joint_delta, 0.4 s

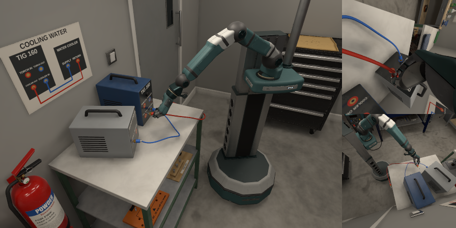R joints 71 50 81 3 -78, 270 -699 1013, -40 -66 -64, 92 -26 -30, 4, tips 17 34 124, 16 60 125, 7 45 63. Torso joints 720. Base. Camera 1254 -654 1725, -81 4 -59, 7 100 -3

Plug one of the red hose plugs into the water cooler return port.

R478607373557428496t505537481i507464480m500500500 B500500500
